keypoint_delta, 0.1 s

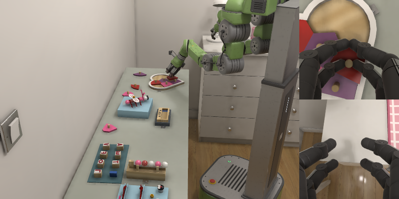R 502 686 2384, 2 77 64, 100 0 -3, 35, tips 18 -26 146, 18 26 146, -18 26 147, -18 -26 147. L 134 843 2049, -41 86 31, 62 1 78, 0, tips 18 6 146, 18 -7 146, -18 -12 147, -18 13 147. Base. Camera 899, 0 45 89, 100 1 0

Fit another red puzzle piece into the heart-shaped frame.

R500500500505500500496500501t500500500i500500500m500500500r500500500 L499505498t500498499i500503498m500506498r500494498 B500500500
